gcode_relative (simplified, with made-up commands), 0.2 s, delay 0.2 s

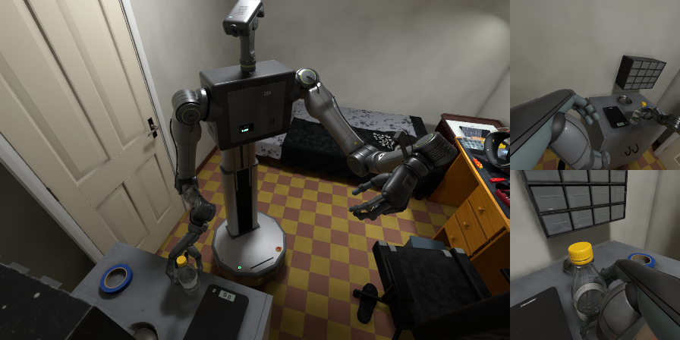R 471 -455 87, 64 -6 -77, -9 -100 0, 60, tips 18 15 148, 28 93 149, 8 93 149, -12 48 79, -26 46 71. L 651 75 421, -48 -46 -74, -70 72 0, 61, tips 18 -16 148, 28 -95 149, 7 -95 149, -12 -48 79, -25 -46 71. Camera 933 -402 946, -68 33 -65, 44 90 0

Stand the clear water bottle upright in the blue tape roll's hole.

T1 G91 G1 X-0.6 Y-0.5 Z1.5 A0.0 B0.0 C0.0 S43.9
T1 M100 (thumb) 0.8 8.5 -0.5
T1 M100 (index) 0.1 -0.9 -0.4
T1 M100 (middle) 0.1 -5.4 -0.5
T1 M100 (ring) 0.1 -0.1 -2.0
T1 M100 (little) 0.3 0.6 -1.4
T2 G91 G1 X0.0 Y0.0 Z0.0 A0.0 B0.0 C0.0 S60.8
